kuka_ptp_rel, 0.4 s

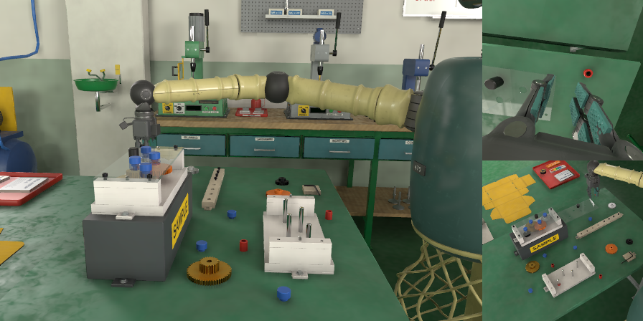R joints 98 39 78 59 99 88 -143, 958 -397 906, -1 0 -100, -30 -95 0, 40. Torso joints 552. Base. Camera 761 1029 1271, -9 -97 -25, -100 8 2

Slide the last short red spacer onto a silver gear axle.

PTP_REL {A1 -1.73, A2 -4.27, A3 0.00, A4 -15.10, A5 0.72, A6 0.87, A7 -12.65}
